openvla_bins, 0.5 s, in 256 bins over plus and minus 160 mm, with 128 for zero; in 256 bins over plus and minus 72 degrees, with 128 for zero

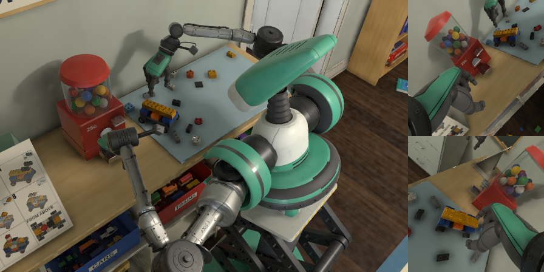R -165 -173 1554, -6 69 72, -65 52 -55, 39, tips 15 9 124, 15 85 126, 7 43 72, -10 41 62, -22 40 56. L -242 66 1248, -6 68 73, 44 67 -60, 29, tips 15 -17 124, 15 -77 126, 6 -44 74, -10 -40 66, -22 -39 59. Base. Camera 1140, 6 -69 -72

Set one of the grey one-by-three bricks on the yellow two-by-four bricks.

94 108 198 126 151 152 110 128 128 128 128 128 128 128 128 129 128 128 131 128 128 130 128 128 128 128 128 128 76 128 128 128 128 128 128 128 128 128 128 128 128 128 128 128 128 128 128
